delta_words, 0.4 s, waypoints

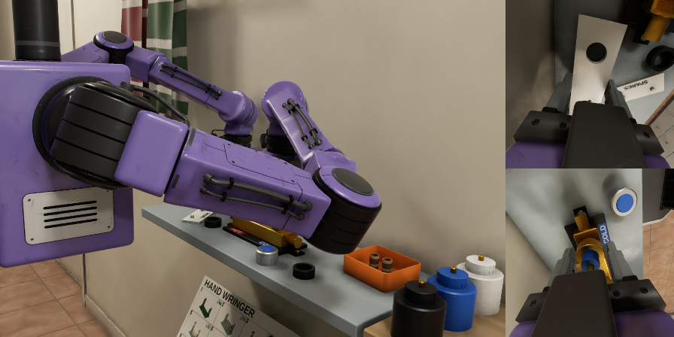R 62 279 907, 0 100 0, -86 0 -51, 55. L -31 310 1129, 0 100 0, -79 0 -62, 55. Base. Camera 347, 1 21 98, 100 -3 0

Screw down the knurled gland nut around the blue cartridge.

R near 1 cw 51 close 23 L right 0 tipaway 0 close 10 B500500500
